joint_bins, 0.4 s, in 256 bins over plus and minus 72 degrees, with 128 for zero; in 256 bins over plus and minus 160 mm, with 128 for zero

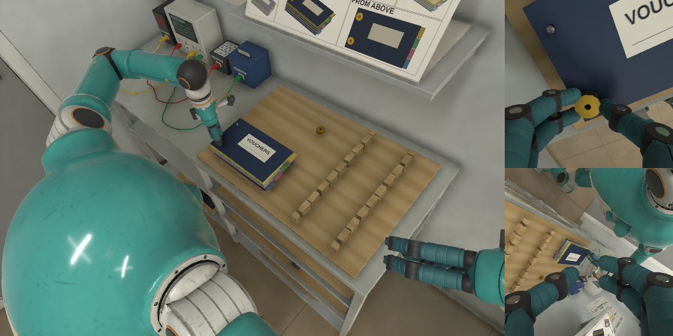R joints 2 88 58 100 -28 110 84, 287 -369 363, -14 79 -60, -65 38 66, 19, tips 0 -19 145, 12 18 146, -12 18 147. L joints 68 74 -42 137 -97 96 -40, 362 221 77, 1 0 -100, -42 -91 0, 17, tips 0 18 146, 12 -16 145, -12 -15 146. Torso joints 401. Base. Camera 94 -389 786, 30 51 -81, 72 -67 -16

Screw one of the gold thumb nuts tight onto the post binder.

128 128 128 128 128 128 128 39 128 128 128 128 128 128 128 128 128 130 129 125 128 129 127 43 3 128 128 128 128 128 128 128 128 128 128 128 128 128
